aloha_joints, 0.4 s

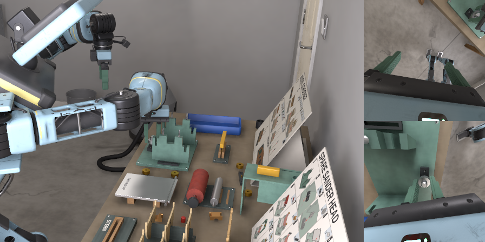R joints 126 -11 -94 59 95 -87 168, 536 116 45, 0 0 -100, -99 14 0, 28. L joints 140 63 -76 125 -66 108 -113, 386 281 211, 0 0 -100, 0 -100 0, 110. Torso joints 320. Base. Camera 249 -1399 752, 23 90 -38, 97 -23 4
[2.440, 1.097, -1.335, 2.178, -1.159, 1.889, -1.976, 1.00, 2.193, -0.187, -1.648, 1.028, 1.657, -1.520, 2.924, 0.26, 0.320, 0.000, 0.000, 0.000]

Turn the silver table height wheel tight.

[2.440, 1.097, -1.335, 2.178, -1.159, 1.889, -1.976, 1.00, 2.181, -0.184, -1.635, 1.031, 1.639, -1.528, 2.664, 0.38, 0.320, 0.000, 0.000, 0.000]
